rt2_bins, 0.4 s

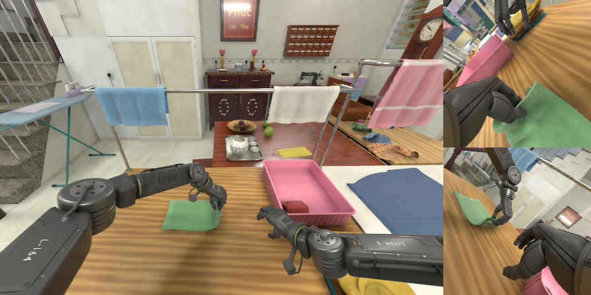R 456 -145 882, 36 20 -91, 80 43 41, 45, tips 12 11 105, 18 68 106, 4 68 105, -11 68 102, -23 69 92. L 572 14 824, -1 5 -100, -4 100 5, 1, tips 13 -29 105, 18 -43 106, 3 -42 107, -10 -40 103, -23 -40 92. Base. Head 0 32. Camera 144 -1 1384, 85 0 -53, 0 -100 0

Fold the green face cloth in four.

0 128 128 128 128 128 128 113 128 128 128 128 128 128 128 128 128 128 128 128 128 128 128 128 140 142 118 128 129 255 128 128 128 128 128 128 128 128 128 128 128 128 128 128 128 128 128 128 128 128
